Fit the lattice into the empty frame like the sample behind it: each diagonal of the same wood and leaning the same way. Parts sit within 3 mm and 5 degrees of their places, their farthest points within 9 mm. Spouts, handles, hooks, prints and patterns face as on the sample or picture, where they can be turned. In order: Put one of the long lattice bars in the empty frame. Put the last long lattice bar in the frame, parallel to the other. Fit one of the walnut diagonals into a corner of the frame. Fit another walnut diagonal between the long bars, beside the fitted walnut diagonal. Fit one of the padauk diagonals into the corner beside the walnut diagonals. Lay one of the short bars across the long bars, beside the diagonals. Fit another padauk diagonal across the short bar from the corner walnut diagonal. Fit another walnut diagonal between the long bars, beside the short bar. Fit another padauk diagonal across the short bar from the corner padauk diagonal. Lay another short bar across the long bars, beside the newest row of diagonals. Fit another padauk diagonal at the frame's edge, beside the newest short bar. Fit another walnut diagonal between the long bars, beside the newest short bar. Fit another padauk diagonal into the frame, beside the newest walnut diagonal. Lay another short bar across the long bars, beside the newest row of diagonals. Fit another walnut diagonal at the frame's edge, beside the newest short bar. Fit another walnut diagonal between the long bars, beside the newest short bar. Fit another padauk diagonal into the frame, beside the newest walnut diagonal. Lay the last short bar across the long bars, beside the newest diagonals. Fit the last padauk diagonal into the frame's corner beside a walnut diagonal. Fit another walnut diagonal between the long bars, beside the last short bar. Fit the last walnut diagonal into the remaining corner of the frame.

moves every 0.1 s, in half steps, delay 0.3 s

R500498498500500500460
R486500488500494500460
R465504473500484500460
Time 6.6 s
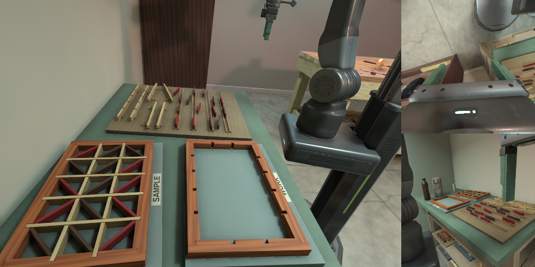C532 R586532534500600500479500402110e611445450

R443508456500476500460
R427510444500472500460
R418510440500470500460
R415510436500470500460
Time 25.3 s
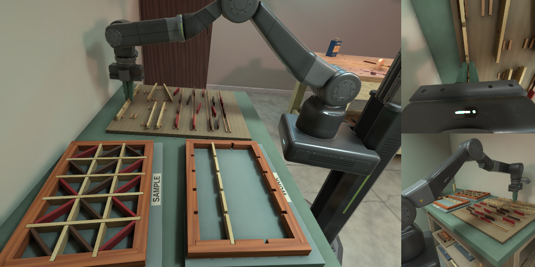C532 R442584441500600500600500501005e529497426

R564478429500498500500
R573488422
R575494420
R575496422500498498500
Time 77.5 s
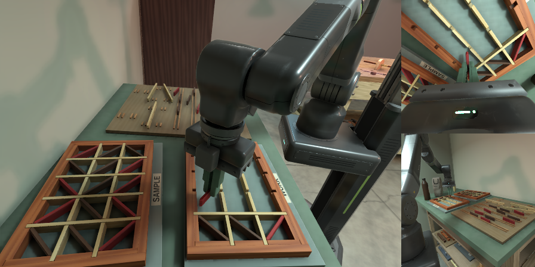C532 R514578324500600500582500442005e576470373

R499514496500504500500
R501504496500508500500
R504500497498514500500
R505502495498516500500
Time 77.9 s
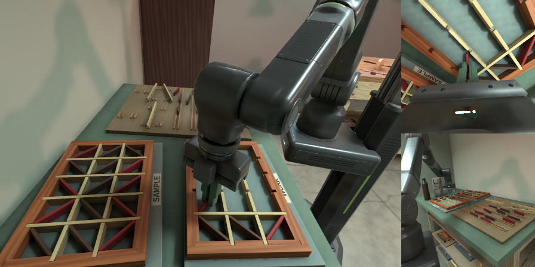C532 R513585323500600500581500441005e574473370

R504502497500512500500
R502504500
hold
hold
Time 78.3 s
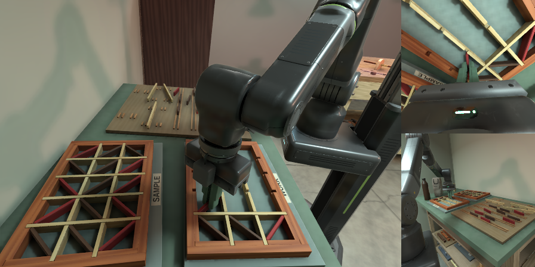C532 R514585323500600500575500433005e574474370

R502502502
R502500500500498500511
hold
hold
R502500502498500500500
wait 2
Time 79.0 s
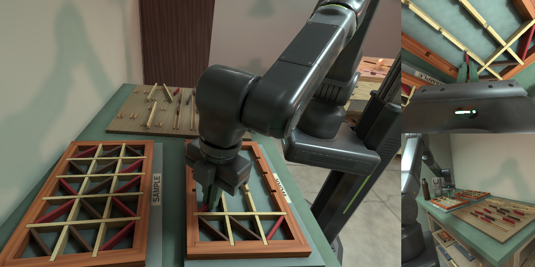C532 R514585323500600501574500433005e574474370

R500494502
R500476502
R503458506
R506456527500494500500
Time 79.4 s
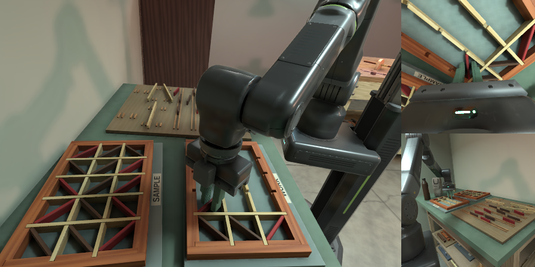C532 R514585322500600500574500433016e574474370

R510464553500488500500
R514476581500484500500
R517486597500482500500
R518492602500482500500
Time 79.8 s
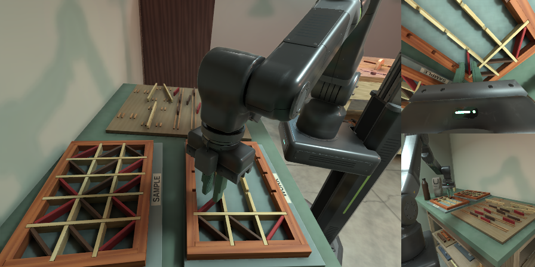C532 R514579325500600500575500434016e576470373

R518496602502482500500
R518498602502482500500
R518498602500482500500
R518498602500482500500
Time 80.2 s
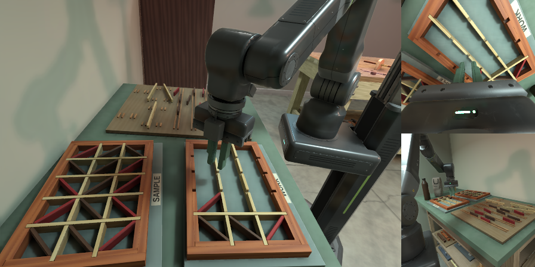C532 R518575344500600499583500445016e580461385

R518500604502482500500
R516500605502482500500
R516498603500482500500
R518498602500482500500
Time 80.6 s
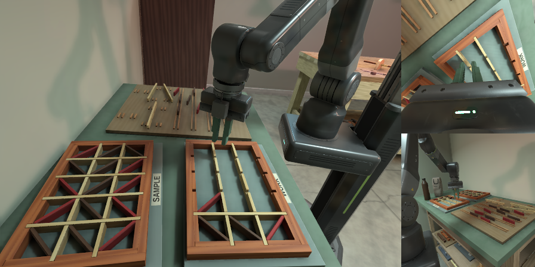C532 R521575367500600499590500457016e584455397

R518498602500482502500
R518500602502484502500
R518500602502484500500
R518500602502482500500
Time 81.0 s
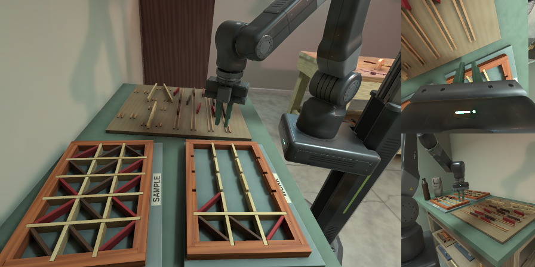C532 R525575390500600499595499470016e587450408

R517502601500482500500
R515506585500484500500
R512510567502486500500
R507508543502490500500
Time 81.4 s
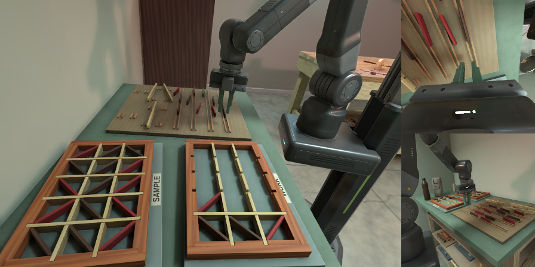C532 R528575412500600500599500483016e591448417

R504506526502494500500
R502504512
hold
hold
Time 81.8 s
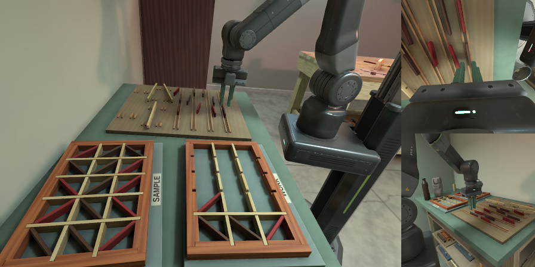C532 R531577427500600499600500494016e590448422

hold
hold
hold
hold
R500500500
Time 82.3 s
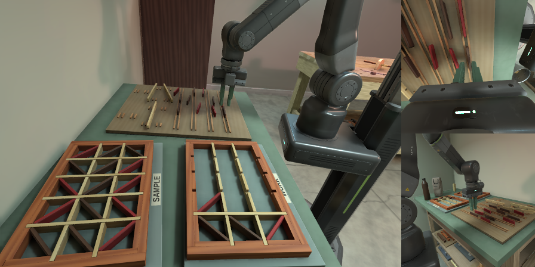C532 R531577429500600500600500495016e590448423

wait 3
R505514503500492500500
R507530505500486500500
R505534503500490500500
R502530502
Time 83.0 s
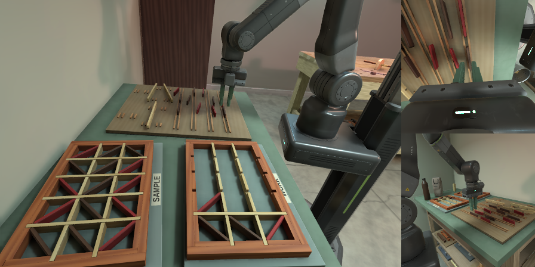C532 R531578429500600500600500495016e590448422

R502518502500498502500
hold
hold
R500498500500500500484
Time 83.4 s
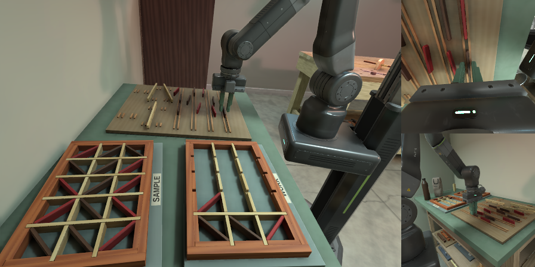C532 R532584430501600500600499502016e584450422

hold
hold
hold
R502496500
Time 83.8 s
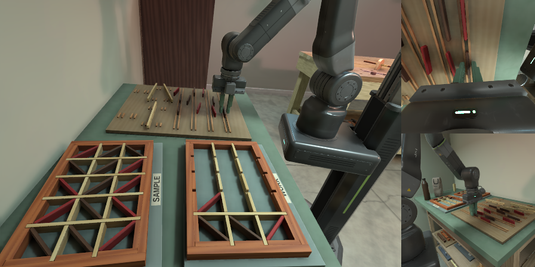C532 R532585430500600500600500502016e583450422

R502476500
R502458498
R500456476500494500500
R500464447500488500500
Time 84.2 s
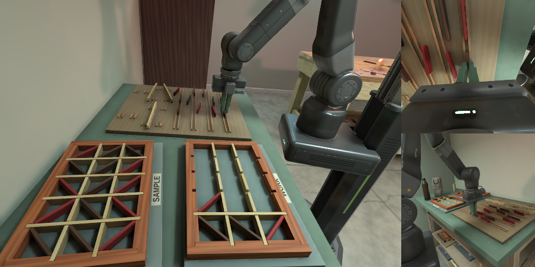C532 R532585430500600500600500502005e584450422

R498474421500484500500
R498484407498480500500
R497492401498480500500
R497496399498482500500
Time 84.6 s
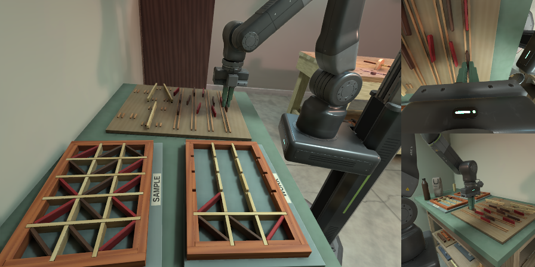C532 R531576424500600501600500507005e592447421

R497500399498482498500
R499500399498480498500
R499500399500480500500
R497500399500482500500
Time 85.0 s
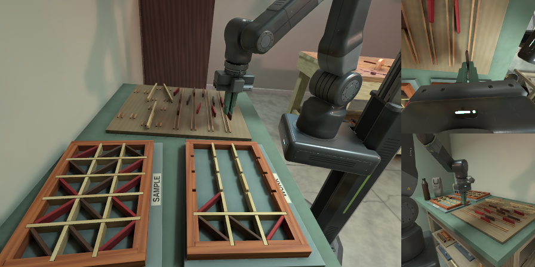C532 R531574402499600501598500521005e593448414

R497500399498482500500
R497500401498480500500
R497498401498480500500
R497498401498482500500
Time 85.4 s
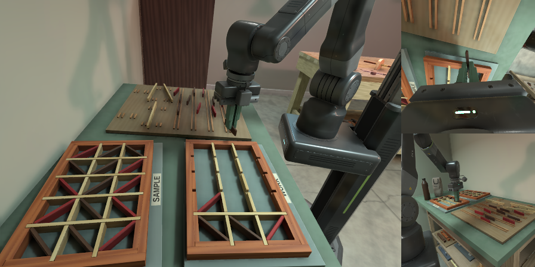C532 R530574380500600501594500535005e591450404

R497500401498482500500
R499500401498480500500
R497502401498480500500
R498504405500482500500
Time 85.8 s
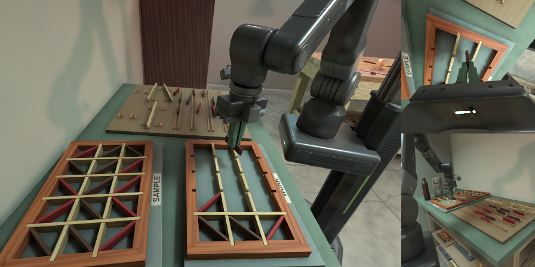C532 R529574357500600500587500549005e588454394

R498508419500484500500
R498510438498484500500
R500510460498490500500
R500508476498496500500
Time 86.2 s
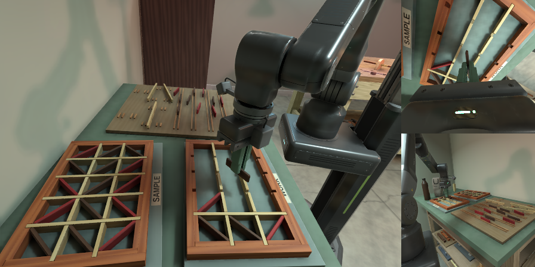C532 R528575335500600501579500561005e586460382

hold
hold
hold
hold
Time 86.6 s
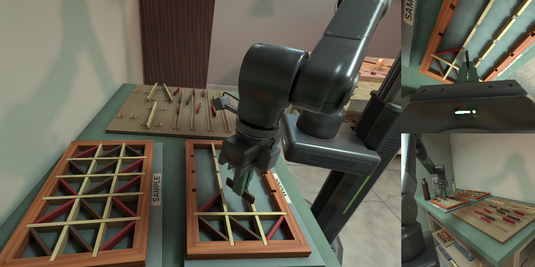C532 R528577325500600500574500567005e584464375

hold
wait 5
R500518502
R502536500
R504536497
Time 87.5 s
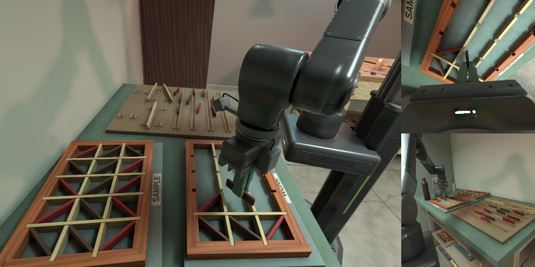C532 R528577324500600500574500567005e584465375

R504526497500498500500
R504514497500494500500
R501504496500492500500
R499500496500486500500
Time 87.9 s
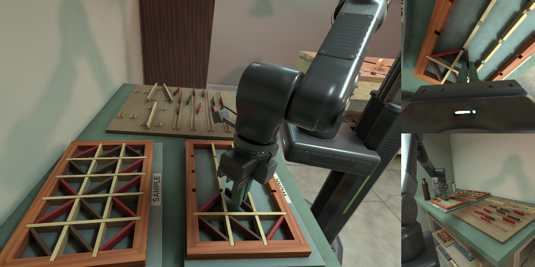C532 R528584324500600500574500567005e583467372

R497502496500482500500
hold
R500504500
hold
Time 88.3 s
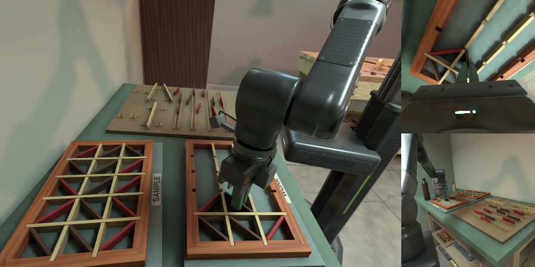C532 R528585323500600500568500573005e582468371

hold
hold
R502500502500500500511
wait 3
R500494502
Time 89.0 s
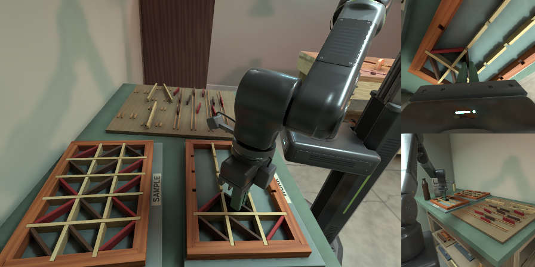C532 R528585323500600500566500575005e582468371

R500476502
R501458506
R500456528498506500500
R496466555500514500500
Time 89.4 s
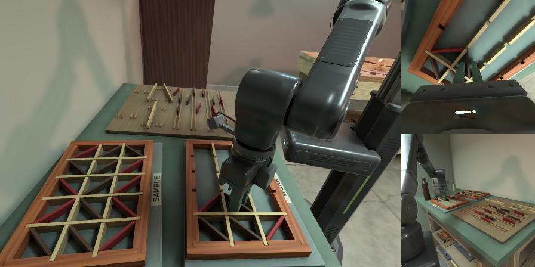C532 R528585323500600500566499575016e582468371

R494476582500518500500
R495486598500518500500
R496492604500518500500
R496496604500520500500
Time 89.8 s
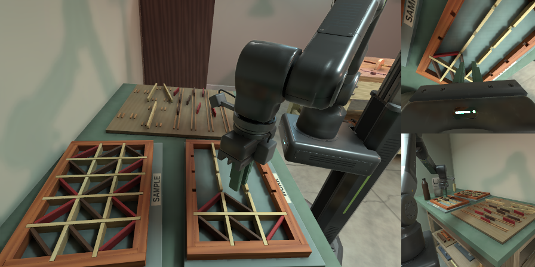C532 R527576331500600500571500571016e584463377

R496498604500520500500
R496500604502518500500
R494500604502518500500
R494498604500520500500
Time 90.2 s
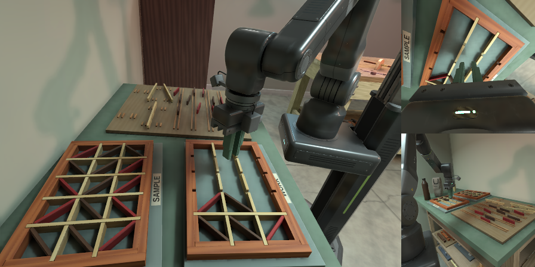C532 R526575354500600499580500559016e586457390

R496498604500520502500
R496498604502518502500
R496500604502518500500
R496500604502520500500
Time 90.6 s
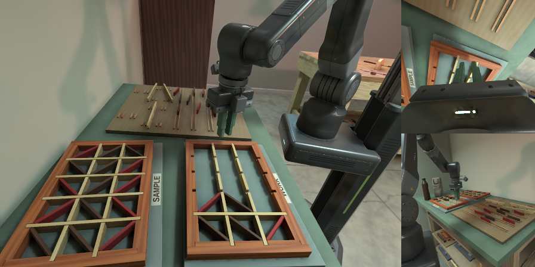C532 R525575376500600499588500547016e586453401

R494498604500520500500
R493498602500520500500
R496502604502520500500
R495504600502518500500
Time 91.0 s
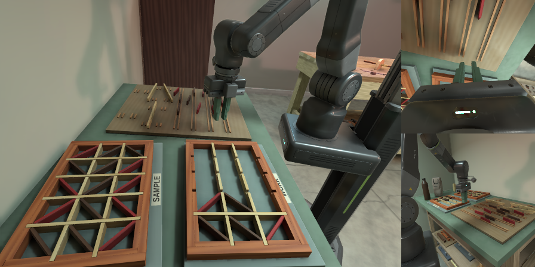C532 R523575399500600500594500533016e587450410

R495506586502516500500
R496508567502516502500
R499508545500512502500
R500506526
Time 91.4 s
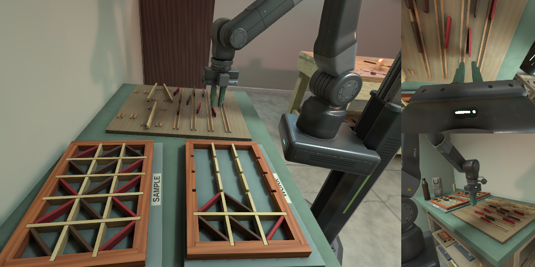C532 R522576421500600499598500519016e585449419

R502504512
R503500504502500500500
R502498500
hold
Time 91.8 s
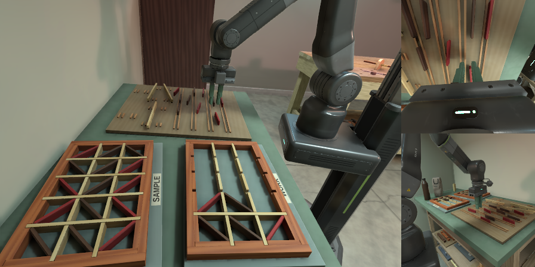C532 R521577430500600499599500513016e583450423

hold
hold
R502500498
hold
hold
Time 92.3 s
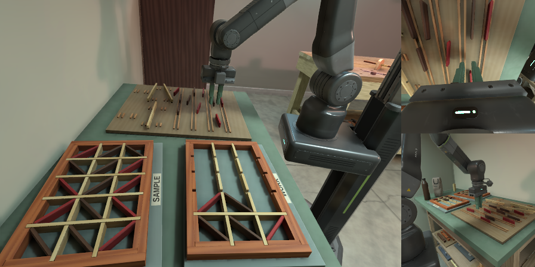C532 R521577430500600500599500513016e583450423

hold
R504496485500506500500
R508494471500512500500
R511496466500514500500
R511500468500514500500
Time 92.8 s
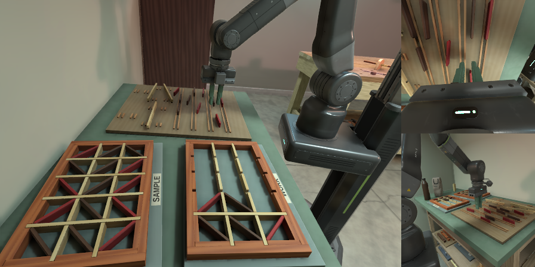C532 R521578430500600500599500513016e583450422

R507502477
R504502485498504500500
R503502493
hold
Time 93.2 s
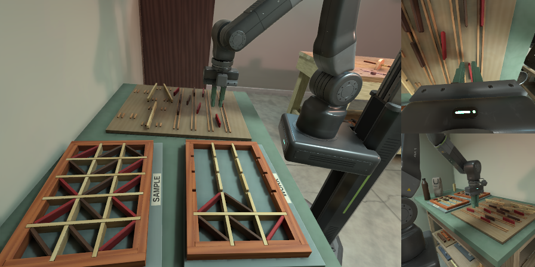C532 R523577423500600500600500503016e585450420

hold
R502496486500496500500
R504494471500492500500
R505496467500490500500
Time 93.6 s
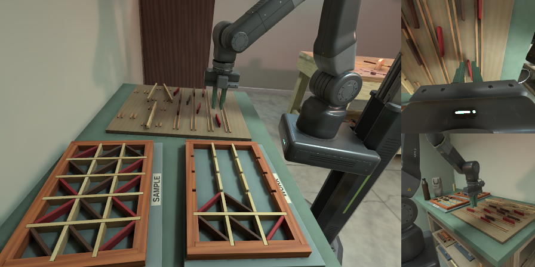C532 R524578421500600500600500501016e585450419

R505500469500490500500
R505502477500492500500
R502502488
R501502496500498500500
